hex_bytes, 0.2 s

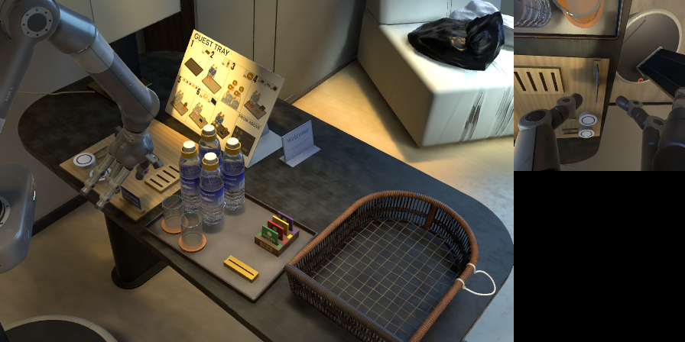R -334 1065 1166, -22 97 6, -63 -9 -77, 58, tips 0 -42 176, 30 124 157, 0 40 178, -30 125 157. Base. Camera 1934, 1 66 75, 100 -2 0

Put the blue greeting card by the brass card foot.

80D7F1856800800800BA58008897FF80080080080077C7FF800800800800800800
